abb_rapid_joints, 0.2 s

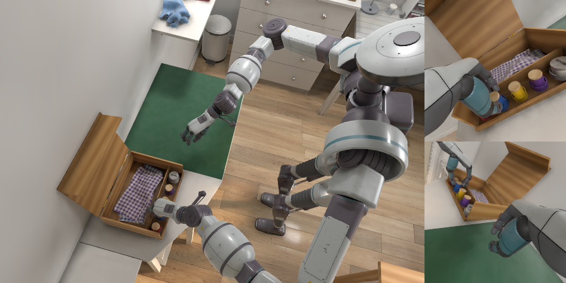R joints 79 38 -94 111 19 -38 56, 633 75 89, 20 22 -96, 68 67 29, 17, tips 22 39 153, 30 77 155, 5 76 155. L joints 38 73 -49 110 18 -38 66, 646 439 58, 22 0 -98, -97 -4 -22, 28, tips 20 -34 153, 30 -81 154, 5 -82 155. Torso joints 522. Base. Camera 440 741 1328, 7 -49 -87, -95 -29 9
T_ROB_R: MoveAbsJ [79.5,38.0,-93.5,111.2,19.4,-37.9,56.5], vmax, fine, tool0;
T_ROB_R: g_MoveTo 17.2;
T_ROB_R: Set_thumb [21.6,39.2,153.0];
T_ROB_R: Set_index [30.0,77.2,155.0];
T_ROB_R: Set_middle [5.3,76.3,154.6];
T_ROB_L: MoveAbsJ [38.1,72.9,-49.1,109.9,17.7,-38.1,66.1], vmax, fine, tool0;
T_ROB_L: g_MoveTo 27.5;
T_ROB_L: Set_thumb [20.4,-33.6,153.2];
T_ROB_L: Set_index [30.2,-81.3,154.5];
T_ROB_L: Set_middle [5.3,-81.9,154.7];
Set_torso [521.6];
Set_base [0.0,0.0,0.0];

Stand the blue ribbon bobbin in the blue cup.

T_ROB_R: g_MoveTo 17.1;
T_ROB_R: Set_thumb [21.8,38.8,153.3];
T_ROB_R: Set_index [30.0,77.1,155.0];
T_ROB_R: Set_middle [5.2,76.4,154.6];
T_ROB_L: g_MoveTo 28.8;
T_ROB_L: Set_thumb [20.4,-32.6,153.2];
T_ROB_L: Set_index [30.2,-82.2,154.8];
T_ROB_L: Set_middle [5.3,-82.4,154.4];
Set_base [0.0,0.1,0.0];
